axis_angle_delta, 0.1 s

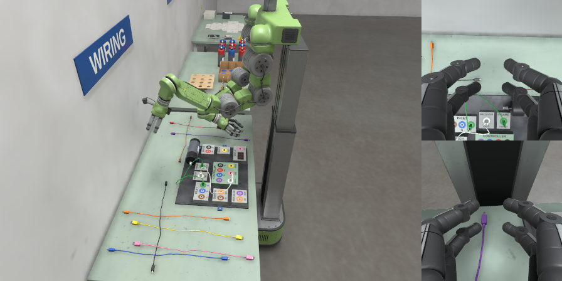R 133 -14 888, -89 3 -46, 4 100 -1, 30, tips 18 -23 147, 18 23 146, -18 23 147, -18 -23 147. L 566 335 1123, 41 0 -91, 0 -100 -1, 29, tips 18 23 147, 18 -23 147, -18 -23 147, -18 23 147. Base. Camera 186 1516 1925, 7 -80 -59, -100 -8 0

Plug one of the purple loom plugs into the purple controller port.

right position: -2.3 -0.8 -2.2; rotation: 0.05 1.00 0.00 8.0; thumb: 0.0 0.0 0.0; index: 0.0 0.0 0.0; middle: 0.0 0.0 0.0; ring: 0.0 0.0 0.0
left position: 0.0 0.0 0.0; thumb: 0.0 0.0 0.0; index: 0.0 0.0 0.0; middle: 0.0 0.0 0.0; ring: 0.0 0.0 0.0
base: 0.0 0.0 0.0
